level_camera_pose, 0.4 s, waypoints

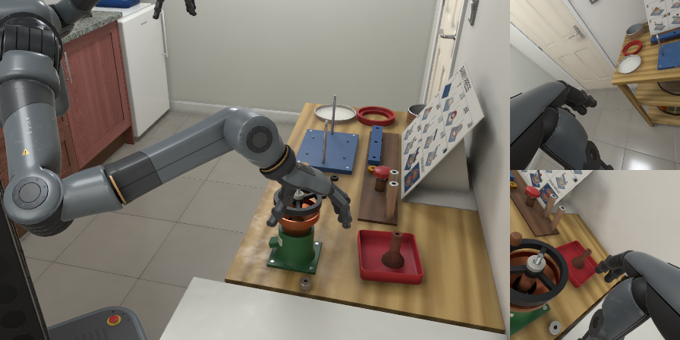R 95 532 741, 2 100 0, 98 -2 18, 96, tips 17 -19 119, 30 113 120, 6 111 122, -18 111 119. L -252 330 1545, 0 100 0, -88 0 -47, 96, tips 17 13 122, 29 -106 123, 6 -107 125, -18 -107 121. Camera 705, 0 50 87, 100 1 0
R524633435502600500598498518096t500500500i500500500m500500500r500500500 L437582636500600500412500453096t500500500i500500500m500500500r500500500

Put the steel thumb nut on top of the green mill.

R524643435502600500598498518090t500507504i499483504m500480502r502480502
